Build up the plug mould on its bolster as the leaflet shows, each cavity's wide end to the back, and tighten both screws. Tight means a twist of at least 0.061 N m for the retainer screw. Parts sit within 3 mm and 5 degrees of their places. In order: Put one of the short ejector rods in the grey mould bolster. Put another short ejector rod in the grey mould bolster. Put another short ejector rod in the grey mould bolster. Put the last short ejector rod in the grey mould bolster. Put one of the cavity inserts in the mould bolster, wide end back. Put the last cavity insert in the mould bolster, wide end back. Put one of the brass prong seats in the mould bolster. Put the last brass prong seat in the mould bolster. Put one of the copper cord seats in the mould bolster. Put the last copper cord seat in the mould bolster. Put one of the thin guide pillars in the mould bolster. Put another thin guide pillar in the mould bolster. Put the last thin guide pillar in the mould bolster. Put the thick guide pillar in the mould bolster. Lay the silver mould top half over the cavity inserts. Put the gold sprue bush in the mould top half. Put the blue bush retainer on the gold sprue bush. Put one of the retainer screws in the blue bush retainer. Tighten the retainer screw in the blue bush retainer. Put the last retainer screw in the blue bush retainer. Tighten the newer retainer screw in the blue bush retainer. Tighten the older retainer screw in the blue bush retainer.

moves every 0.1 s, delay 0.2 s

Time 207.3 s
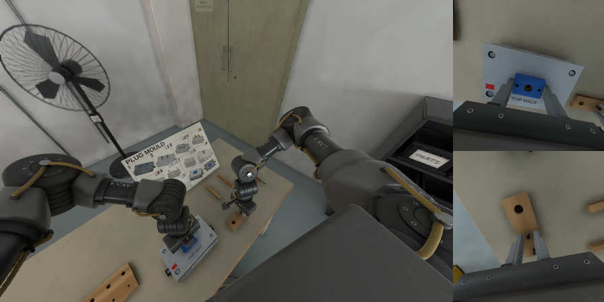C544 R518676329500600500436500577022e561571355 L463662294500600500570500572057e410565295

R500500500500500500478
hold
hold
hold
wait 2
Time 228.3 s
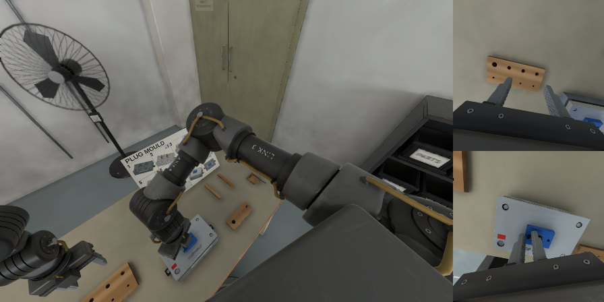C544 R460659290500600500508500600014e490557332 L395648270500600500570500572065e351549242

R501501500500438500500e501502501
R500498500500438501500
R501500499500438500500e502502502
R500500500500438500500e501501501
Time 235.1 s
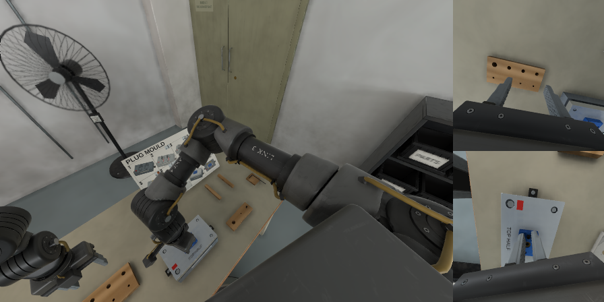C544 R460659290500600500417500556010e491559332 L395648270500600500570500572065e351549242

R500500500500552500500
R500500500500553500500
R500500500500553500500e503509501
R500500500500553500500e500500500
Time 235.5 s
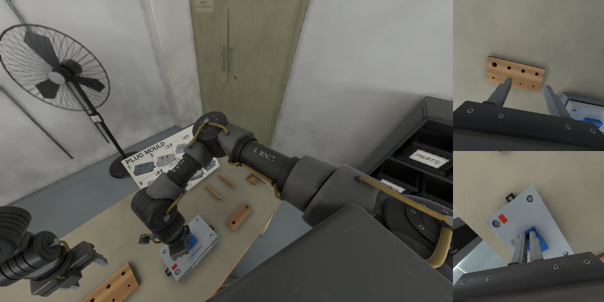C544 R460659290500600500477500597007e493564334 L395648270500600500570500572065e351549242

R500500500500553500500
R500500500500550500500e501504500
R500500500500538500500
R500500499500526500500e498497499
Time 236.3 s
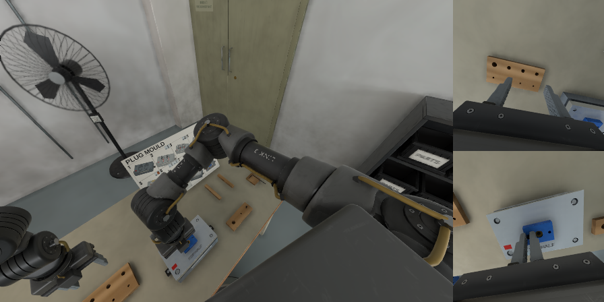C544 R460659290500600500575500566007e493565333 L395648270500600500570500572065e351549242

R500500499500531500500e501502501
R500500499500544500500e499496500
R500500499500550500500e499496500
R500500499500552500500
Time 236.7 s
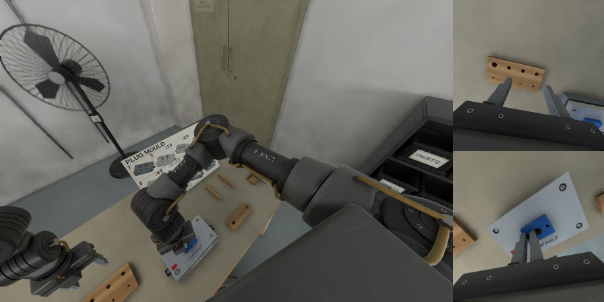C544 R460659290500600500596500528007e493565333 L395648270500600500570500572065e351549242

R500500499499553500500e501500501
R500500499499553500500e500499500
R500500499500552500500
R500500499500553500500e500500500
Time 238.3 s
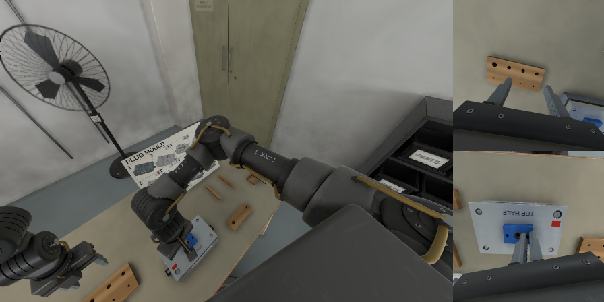C544 R460660290500600500452500412007e494567334 L395648270500600500570500572065e351549242

hold
hold
R500500500500475500510
R500500500500450500507
R501500500500438500500e495486498
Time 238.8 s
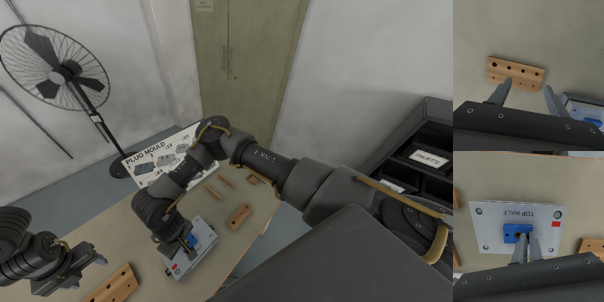C544 R460660290500600500464500407012e494566334 L395648270500600500570500572065e351549242

R500499500500438500500
R500499500500438500500
R500499500500439500500e495485497
R501500500499438500500e497491498
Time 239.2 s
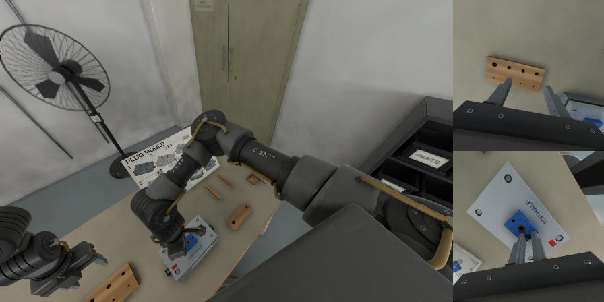C544 R460659290500600500550500413014e492561333 L395648270500600500570500572065e351549242

R501500500500446500486e501500501
R500500500500488501500
R500500500500532500500
R500500500500556500500
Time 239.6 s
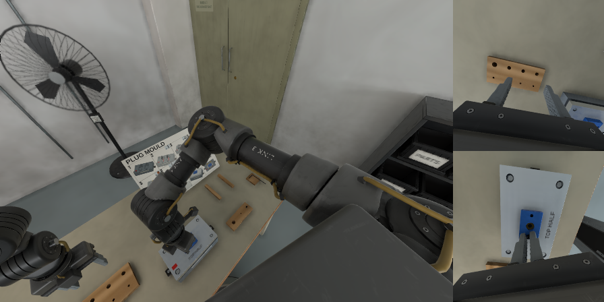C544 R460660290500600500591500458007e491560332 L395649270500600500570500572065e351549242

R500500500500561500500e505512503
R500500500500561500500
R500500500500561500500e503509501
R500500500500561500500e500500500
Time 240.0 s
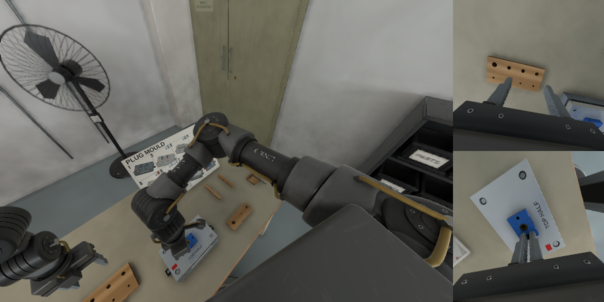C544 R460659290500600500531500405007e493565334 L395648270500600500570500572065e351549242

R500500500500557500500
R501500500500540500500
R500500500500520500500
hold
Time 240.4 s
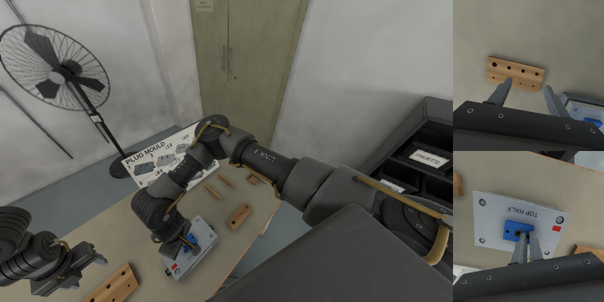C544 R460659291500600500458500409007e494566334 L395648270500600500570500572065e351549242

R500500500500502500500
hold
hold
R500500500500500500511
hold
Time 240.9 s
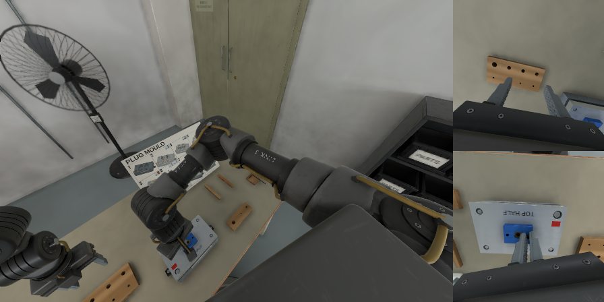C544 R460659290500600500452500412007e494567334 L395648270500600500570500572065e351549242

hold
hold
R500499500
R501492500500499500500e499490501
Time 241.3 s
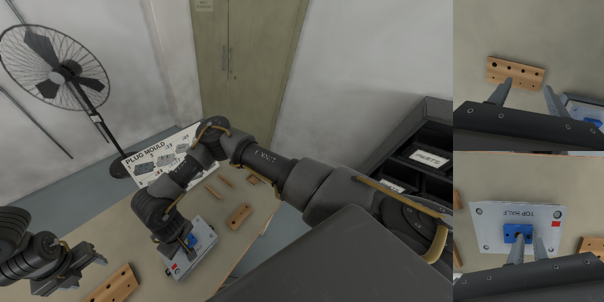C544 R460659290500600500452500412018e494567334 L395648270500600500570500572065e351549242

R502484501500497500500
R507482504500491500500
R514486509500484500504
R523495517500472500500
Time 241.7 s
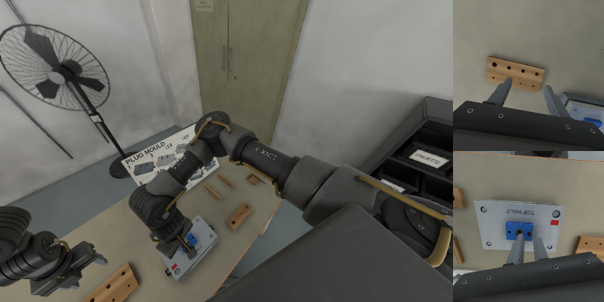C544 R461654291500600500457500410018e495562335 L395648270500600500570500572065e351549242

R530503522500462500500
R534507525500457500500
R535507526500455500500e533495521
R536507526500454500500
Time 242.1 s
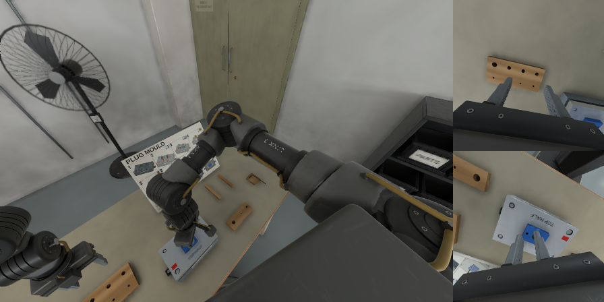C544 R472654299500600500505500400022e505560343 L395648270500600500570500572065e351549242

R536507525500453499500
R536507525500454499500
R536507526500453500500
R536507527500453500500e542497514
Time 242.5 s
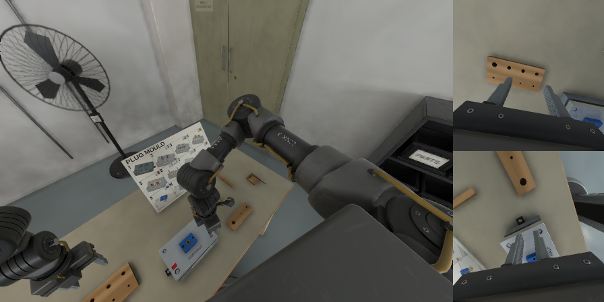C544 R487657310500600500565500424022e521559351 L395648270500600500570500572065e351549242

R537507526500453500500e544497512
R536507526500454500500e546497511
R536507526500453500500e546497508
R535507526500453500500e549501506
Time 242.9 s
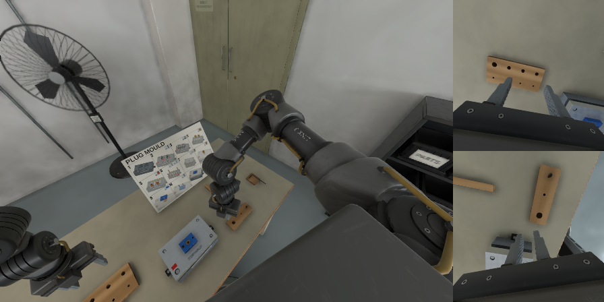C544 R502660320500600500598500481022e539558356 L395648270500600500570500572065e351549242

R535507525500454500500e555509503
R534507524500457500500
R531507522501461501500
R524512516501469501500e534509496
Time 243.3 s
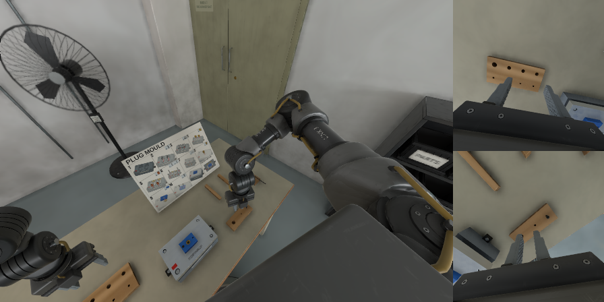C544 R517664331500600500589500545022e560560357 L395649270500600500570500572065e351549242

R516517512500478500500e525518495
R508519506500488499500
R503516503
R500510500500499500500
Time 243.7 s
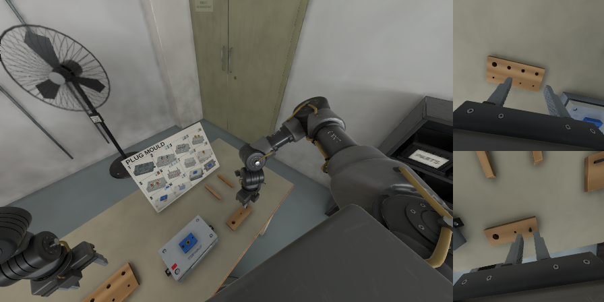C544 R524670336500600500570500572022e571565355 L395649270500600500570500572065e351549242

hold
hold
hold
hold
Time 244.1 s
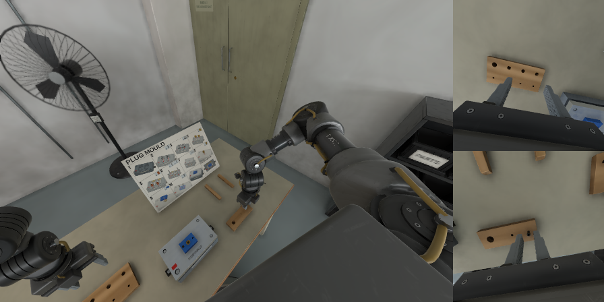C544 R525672336500600500569500572022e571567355 L395649270500600500570500572065e351549242

R501504500
R501508499
R501509499
R500507499501500500478
R500505499
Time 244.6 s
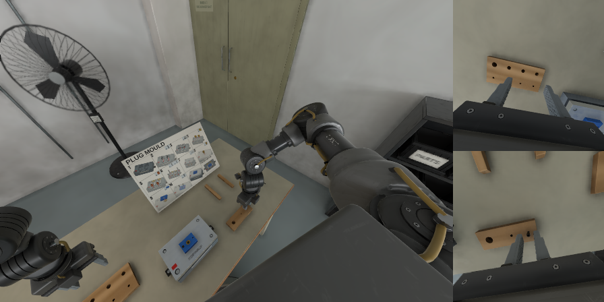C544 R525674336500600500569500572022e571569355 L395649270500600500570500572065e351549242

hold
hold
hold
hold
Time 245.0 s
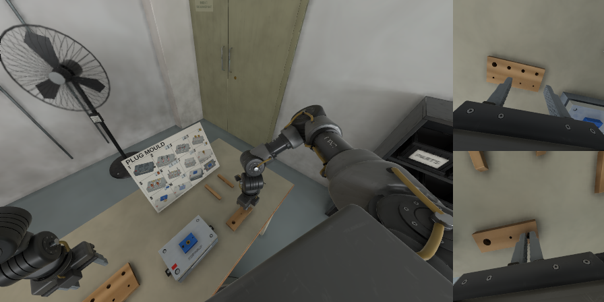C544 R525676336500600501569499572007e570570355 L395649270500600500570500572065e351549242

R500492500
R500483500500499500500
R497474498500496500500
R493472495499490500500
R486477490499479500500
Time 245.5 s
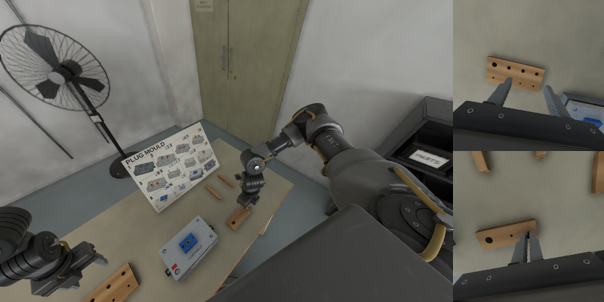C544 R525671336500600501568500573007e571566355 L395649270500600500570500572065e351549242

R478484485500468500500
R471488481500459500500e457490503
R467488478500453499500
R466488477500452499500
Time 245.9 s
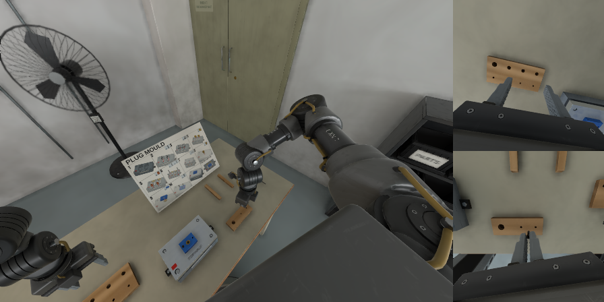C544 R518662331499600500539500592007e560560357 L395649270500600500570500572065e351549242

R467489477500452500500
R467489477500452501500
R467488478500452500500
R467488478500452500500e454487490
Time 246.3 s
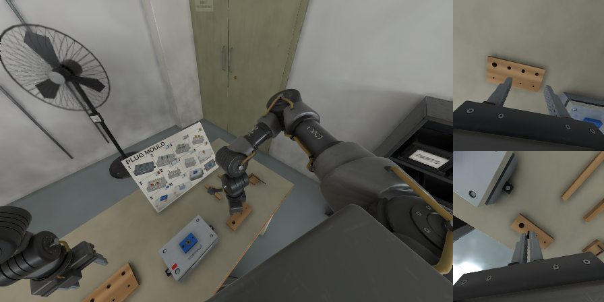C544 R504658322500600500471500596007e541557356 L396648270500600500570500572065e351549242

R466489477500451500500
R466489477500451500500
R467488477500452500500
R467488478500452500500
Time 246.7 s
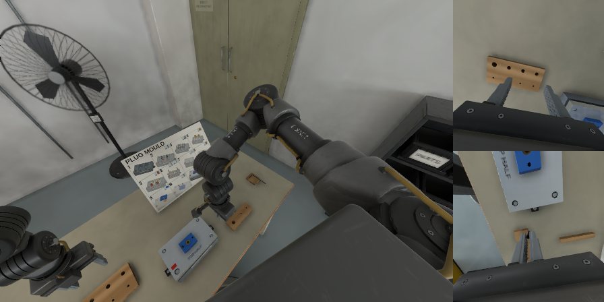C544 R490652313500600500416500554007e522552351 L395648270500600500570500572065e351549242

R467489478500453500500
R469490479500455500500e466488480
R473492481500460500500e470488480
R479500486500469500500
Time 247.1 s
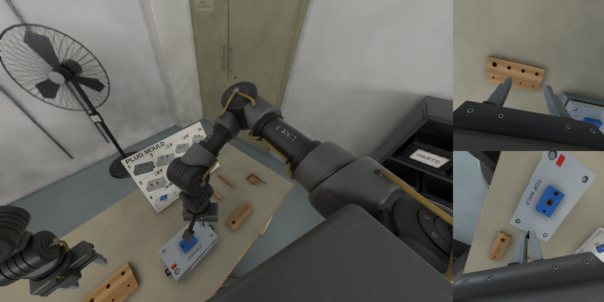C544 R475648303500600500401500488007e506547344 L395648270500600500570500572065e351549242

R486509490499479500500
R493515496500488501500
R498517499
R500511499
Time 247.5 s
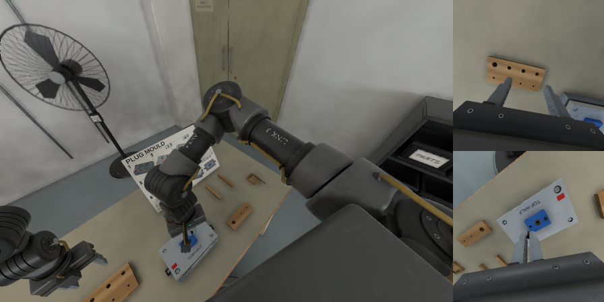C544 R468649298500600500413500450007e499548339 L396648270500600500570500572065e351549242

R500504499
R500500500500500500500
hold
hold
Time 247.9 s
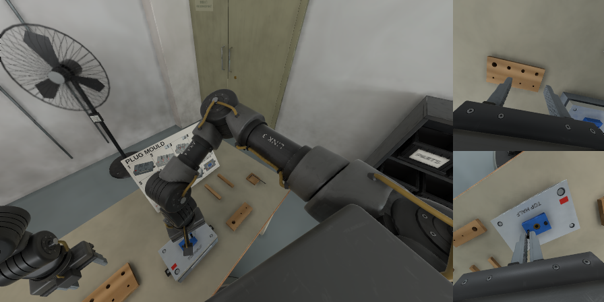C544 R467652298499600500414500448007e499551339 L395648270500600500570500572065e351549242

hold
hold
hold
hold
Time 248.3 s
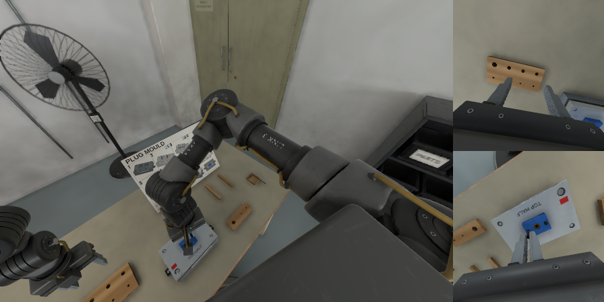C544 R467652298499600500414500448007e499551339 L395648270500600500570500572065e351549242

R500501500500500499500
R500502500
R500504499
R500505499
R500506500
R500505500
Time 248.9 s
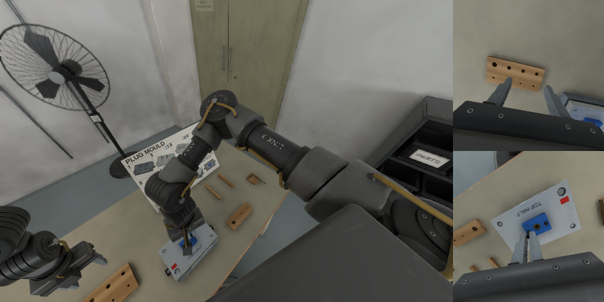C544 R467654298500600500414501448007e498552338 L395648270500600500570500572065e351549242

R500505500
R501506500
R501506500
R500506500
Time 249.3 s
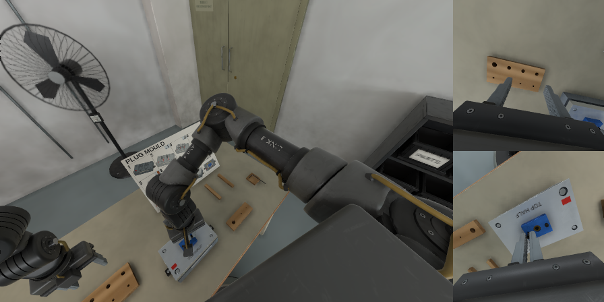C544 R467656298500600500414500448007e498554338 L395648270500600500570500572065e351549242

R500505500
R500504500
hold
hold
